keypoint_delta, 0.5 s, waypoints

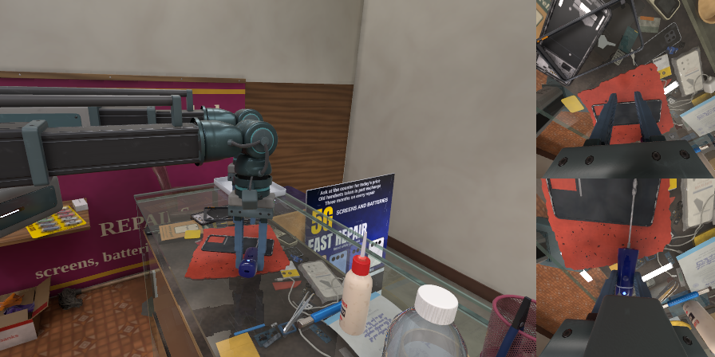R -24 338 507, -1 100 -8, 99 0 -10, 30. L -49 338 697, -1 99 -11, 100 0 -9, 31. Camera 378, 1 31 95, 100 -3 0

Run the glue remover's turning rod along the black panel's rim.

R498500501507499498494499499 L500500500
